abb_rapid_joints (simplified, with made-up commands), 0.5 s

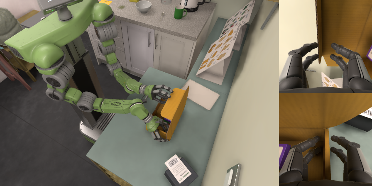R joints -15 -27 77 55 2 -68 124, 642 -109 37, 76 -4 -65, 1 -100 7, 28, tips 19 -22 146, 18 22 146, -18 22 146, -18 -22 146. L joints -32 -20 29 105 -59 -41 71, 582 48 196, 99 2 16, 16 0 -99, 34, tips 19 22 147, 18 -28 147, -18 -28 146, -18 22 147. Torso joints 578. Base. Camera 715 -492 976, -31 50 -81, 88 48 -4
T_ROB_R: MoveAbsJ [-15.2,-26.5,77.2,54.5,2.0,-68.0,124.2], v10, fine, tool0;
T_ROB_R: g_MoveTo 28.0;
T_ROB_R: Set_thumb [19.0,-21.7,146.3];
T_ROB_R: Set_index [18.4,22.3,146.3];
T_ROB_R: Set_middle [-18.4,21.7,146.4];
T_ROB_R: Set_ring [-18.4,-22.0,146.5];
T_ROB_L: MoveAbsJ [-31.7,-20.3,29.1,105.4,-59.4,-40.6,70.7], v10, fine, tool0;
T_ROB_L: g_MoveTo 34.1;
T_ROB_L: Set_thumb [18.6,22.0,146.5];
T_ROB_L: Set_index [18.4,-28.1,146.6];
T_ROB_L: Set_middle [-18.4,-28.3,146.3];
T_ROB_L: Set_ring [-18.4,22.1,146.6];
Set_torso [577.6];
Set_base [0.0,0.0,0.0];

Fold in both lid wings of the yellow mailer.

T_ROB_R: MoveAbsJ [-10.6,-24.6,86.8,55.4,21.8,-92.9,123.4], v150, fine, tool0;
T_ROB_R: g_MoveTo 27.6;
T_ROB_R: Set_thumb [19.0,-21.4,146.0];
T_ROB_R: Set_index [18.4,21.6,146.3];
T_ROB_R: Set_middle [-18.4,22.3,145.9];
T_ROB_R: Set_ring [-18.4,-21.9,146.5];
T_ROB_L: MoveAbsJ [-20.0,-31.5,57.0,111.2,7.1,-84.0,41.3], v300, fine, tool0;
T_ROB_L: g_MoveTo 29.0;
T_ROB_L: Set_thumb [18.6,21.5,146.5];
T_ROB_L: Set_index [18.4,-22.3,146.6];
T_ROB_L: Set_middle [-18.4,-22.6,146.3];
T_ROB_L: Set_ring [-18.4,22.2,146.6];
Set_torso [581.5];
Set_base [-0.1,0.0,0.0];
